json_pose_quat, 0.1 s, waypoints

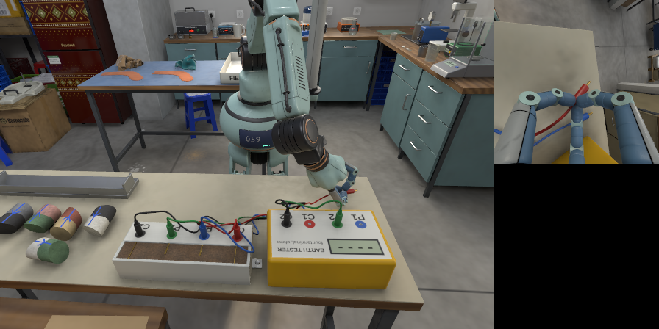R 471 233 42, -25 57 -79, 64 70 30, 4, tips 0 -11 132, 7 4 131, -10 6 132. Base. Camera 1052 30 516, -83 -6 -56, -6 100 -3
{"arm": {"position": [0.471, 0.233, 0.042], "rotation": [0.218, -0.301, -0.896, -0.242], "gripper": 0.004, "thumb": [0.000, -0.011, 0.132], "index": [0.007, 0.004, 0.131], "middle": [-0.010, 0.006, 0.132]}, "base": [0.000, 0.000, 0.000]}

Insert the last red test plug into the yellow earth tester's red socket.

{"arm": {"position": [0.470, 0.233, 0.047], "rotation": [0.219, -0.301, -0.896, -0.242], "gripper": 0.001, "thumb": [0.000, -0.009, 0.130], "middle": [-0.007, 0.004, 0.130]}, "base": [0.001, 0.001, 0.000]}
